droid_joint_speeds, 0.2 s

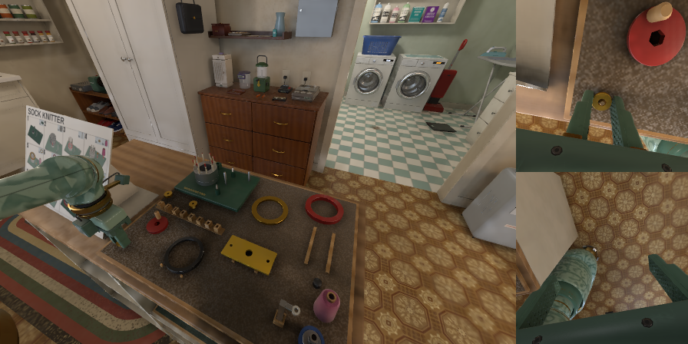R joints 145 76 -108 119 158 -132 93, 402 -363 233, -1 0 -100, 0 -100 0, 110. L joints 125 109 -119 127 113 -106 53, 317 475 32, 0 0 -100, 0 -100 0, 23. Torso joints 221. Base. Camera 198 36 468, 73 33 -60, 41 -91 0

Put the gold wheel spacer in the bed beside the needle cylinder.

[0.00, 0.00, 0.00, 0.00, 0.00, 0.00, 0.00, 0.00, -0.10, -0.04, 0.44, 0.05, 0.42, -0.36, 0.16, 1.00, 0.000, 0.000, 0.000, 0.00]
